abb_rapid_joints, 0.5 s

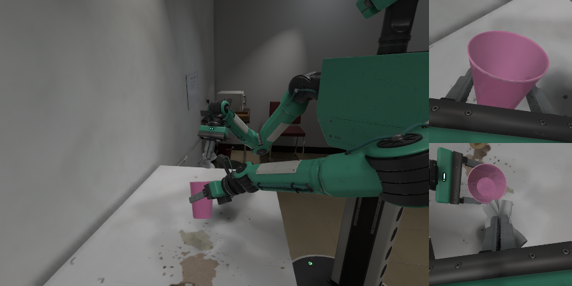R joints -8 38 27 131 -115 93 -17, 452 -407 246, 53 32 -79, 52 -85 0, 3. L joints 77 -8 -113 79 -157 28 45, 543 -316 137, 37 -73 -57, -92 -18 -36, 75. Torso joints 668. Camera 897 254 553, -56 -77 -30, -81 59 -1
T_ROB_R: MoveAbsJ [-8.0,38.3,27.4,130.6,-115.3,92.6,-16.9], vmax, fine, tool0;
T_ROB_R: g_MoveTo 3.1;
T_ROB_L: MoveAbsJ [77.3,-7.6,-112.7,79.5,-156.7,27.5,45.1], vmax, fine, tool0;
T_ROB_L: g_MoveTo 75.3;
Set_torso [667.9];

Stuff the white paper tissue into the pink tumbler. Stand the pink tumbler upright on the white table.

T_ROB_R: MoveAbsJ [-2.1,38.1,17.6,130.1,-119.4,91.6,-13.0], vmax, fine, tool0;
T_ROB_R: g_MoveTo 5.1;
T_ROB_L: MoveAbsJ [76.6,-5.9,-111.8,79.5,-157.0,21.9,27.9], vmax, fine, tool0;
T_ROB_L: g_MoveTo 71.8;
